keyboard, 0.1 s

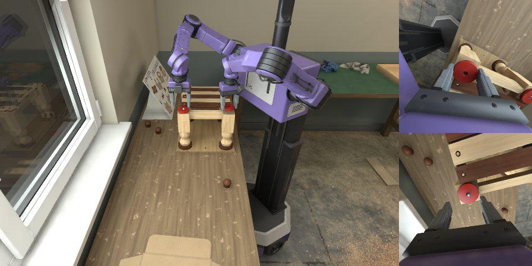R -90 617 1069, 0 100 0, 100 0 -8, 66. L 141 636 1076, 0 100 -1, -97 0 -24, 53. Base. Camera 897, 0 60 80, 100 0 0

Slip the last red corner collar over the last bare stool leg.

L> x13
